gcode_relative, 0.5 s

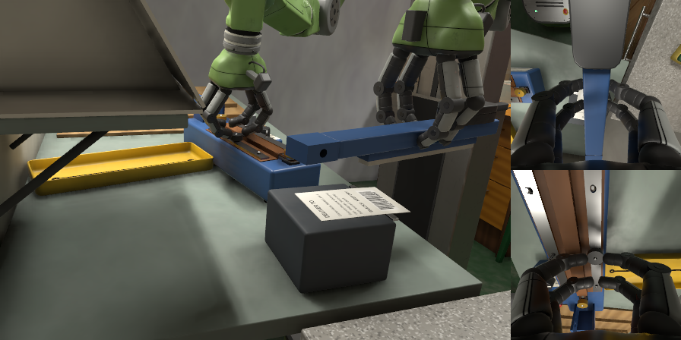R 555 65 75, 0 -17 -99, 100 -1 0, 18, tips 19 -17 130, 18 17 130, -18 11 128, -18 -11 128. L 483 396 160, 0 0 -100, 1 100 0, 29, tips 18 22 146, 18 -23 146, -18 -23 146, -18 22 146. Base. Camera 926 732 292, -50 -79 -35, -85 52 5

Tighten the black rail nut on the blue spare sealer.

T1 G91 G1 X14.5 Y11.3 Z0.0 A0.0 B0.0 C63.3 S29.2
T1 M100 (thumb) 0.0 -5.0 1.0
T1 M100 (index) 0.0 4.5 0.1
T1 M100 (middle) 0.0 8.2 1.5
T1 M100 (ring) 0.0 -8.2 1.5
T2 G91 G1 X0.0 Y0.0 Z0.0 A0.0 B0.0 C0.0 S14.2
